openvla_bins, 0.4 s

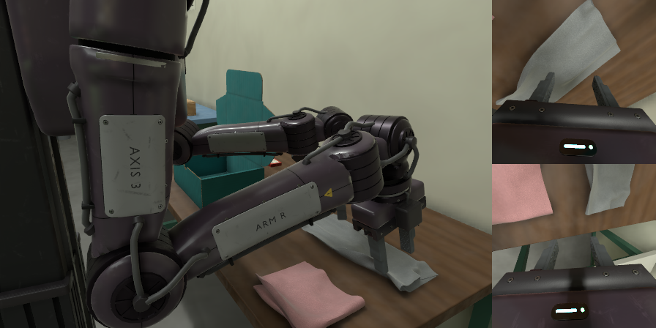R 244 149 549, 26 88 39, 84 -41 36, 53. L 231 99 799, 21 88 43, 28 -47 83, 63. Base. Camera 446, 0 -94 -33

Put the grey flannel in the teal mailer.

123 130 124 128 129 127 124 130 132 126 126 117 122 147 128 128 128
